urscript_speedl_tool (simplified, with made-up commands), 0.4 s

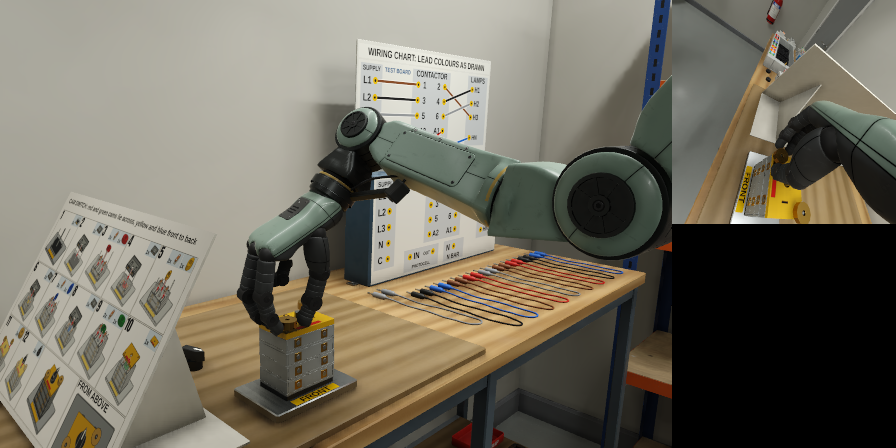R -57 257 688, 0 100 2, -89 1 -46, 25, tips 19 34 149, 31 78 150, 8 78 150, -13 49 79. Base. Camera 399, 0 19 98, 100 -2 0

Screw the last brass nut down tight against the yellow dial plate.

speedl(in_tool([-0.001, 0.000, 0.000, -0.02, 0.00, -1.24]), a=5)
rq_move(251)
set_thumb([0.004, 0.034, -0.011])
set_index([-0.002, -0.012, -0.005])
set_middle([0.000, -0.013, -0.008])
set_ring([0.000, 0.001, -0.009])
set_base([0.000, 0.000, 0.000])
